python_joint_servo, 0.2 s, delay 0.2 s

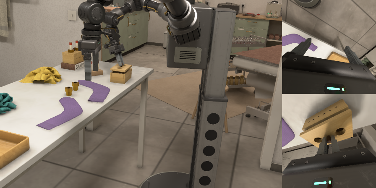R joints 106 51 -128 107 -67 25 -14, 403 -364 105, -35 17 -92, -40 -92 -2, 15. L joints -23 127 20 118 -66 26 138, 408 467 284, 0 0 -100, 0 100 0, 110. Torso joints 759. Base. Camera 174 1539 601, 5 -94 -34, -100 -7 5
right.servo_j([1.858, 0.882, -2.240, 1.864, -1.175, 0.443, -0.253])
right.gripper.move(0.015)
left.servo_j([-0.395, 2.222, 0.348, 2.064, -1.155, 0.456, 2.406])
left.gripper.move(0.110)
torso.move(0.759)
base.move(0.000, 0.000, 0.000)

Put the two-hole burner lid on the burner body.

right.servo_j([1.794, 0.884, -2.182, 1.841, -1.209, 0.419, -0.267])
right.gripper.move(0.009)
left.servo_j([-0.399, 2.221, 0.347, 2.060, -1.153, 0.454, 2.403])
torso.move(0.760)
